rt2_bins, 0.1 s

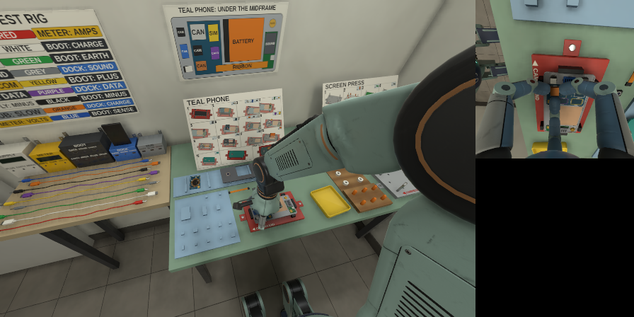R 314 39 823, -1 0 -100, 89 -45 0, 17, tips 0 -17 133, 15 8 132, -14 8 133. Base. Head -14 46. Camera 62 190 1396, 68 -17 -72, -25 -97 0

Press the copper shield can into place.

0 128 128 129 128 128 128 224 128 128 128 128 128 128 128 128 128 128 128 128 128 128
